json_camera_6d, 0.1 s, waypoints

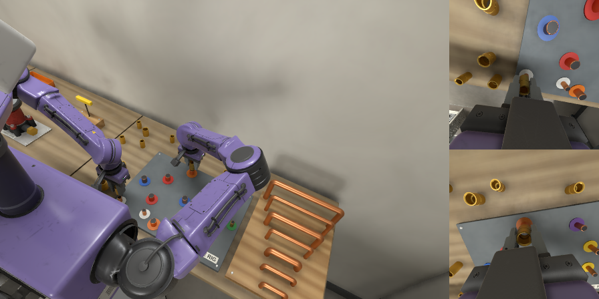R -132 61 1031, -6 55 83, 90 38 -19, 29. L -389 145 905, -14 67 73, 91 38 -17, 21. Base. Camera 1741, 14 -67 -73
{"right": {"position": [-0.132, 0.061, 1.031], "rotation": [0.423, -0.739, 0.524, 0.904, 0.383, -0.188], "gripper": 0.029}, "left": {"position": [-0.389, 0.145, 0.905], "rotation": [0.395, -0.638, 0.661, 0.908, 0.382, -0.173], "gripper": 0.021}, "base": [0.000, 0.000, 0.000]}

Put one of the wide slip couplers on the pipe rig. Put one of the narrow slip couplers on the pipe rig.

{"right": {"position": [-0.133, 0.061, 1.031], "rotation": [0.422, -0.736, 0.530, 0.904, 0.383, -0.188], "gripper": 0.000}, "left": {"position": [-0.388, 0.153, 0.898], "rotation": [0.401, -0.634, 0.661, 0.905, 0.384, -0.181], "gripper": 0.000}, "base": [0.001, 0.000, 0.000]}
